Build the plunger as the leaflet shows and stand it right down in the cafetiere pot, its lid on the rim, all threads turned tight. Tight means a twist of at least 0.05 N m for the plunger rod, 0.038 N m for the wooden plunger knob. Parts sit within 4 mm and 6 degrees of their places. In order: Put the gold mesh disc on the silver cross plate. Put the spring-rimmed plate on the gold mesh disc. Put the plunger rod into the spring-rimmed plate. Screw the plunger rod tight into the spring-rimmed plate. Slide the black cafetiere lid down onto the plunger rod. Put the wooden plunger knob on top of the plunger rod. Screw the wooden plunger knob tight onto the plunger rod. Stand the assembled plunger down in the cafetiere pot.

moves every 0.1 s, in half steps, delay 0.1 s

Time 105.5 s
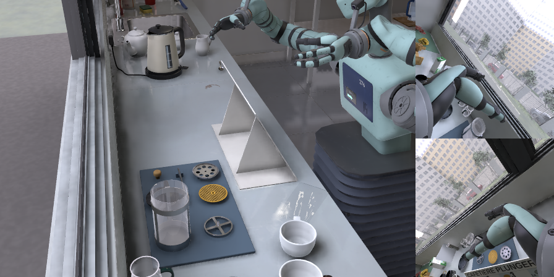C531 R514615601498507400403524503080t513490603i518589604m503590605e572647695 L546587483402509520520497598081t513510603i518411604m503411605e648601452

B500507501
B500507501
B500507501
B500508501
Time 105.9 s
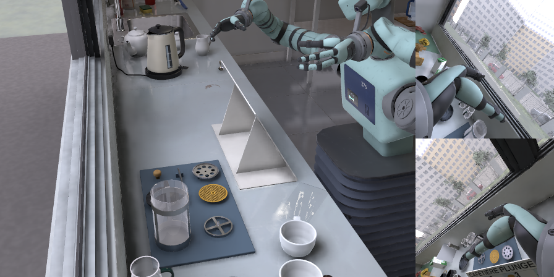C531 R514615598499507400403524503080t513490603i518589604m503590605e572647692 L547587479402509519519497598081t513510603i518411604m503411605e649601449

B500509501
B500510502
B501510502
B501510501
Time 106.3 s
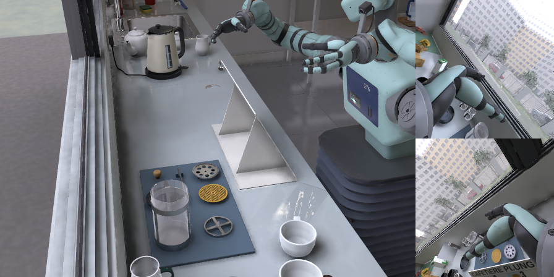C531 R515615593499507400403524503080t513490603i518589604m503590605e573647688 L548587475402509519519497598081t513510603i518411604m503411605e650601445

B500510501
B500510502
B500510502
B500511502
